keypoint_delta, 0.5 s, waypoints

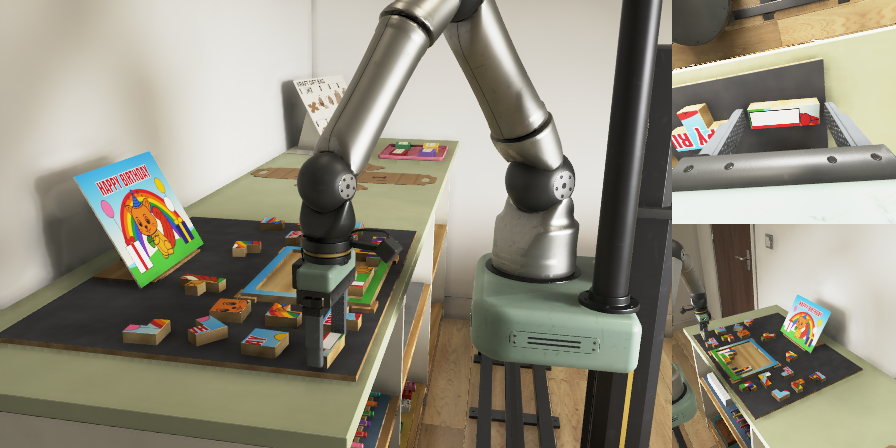R -10 412 895, 0 100 0, -31 1 -95, 89. Camera 1242, 0 26 96, 100 0 0

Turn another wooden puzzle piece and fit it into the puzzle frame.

R500500500492500479507499521
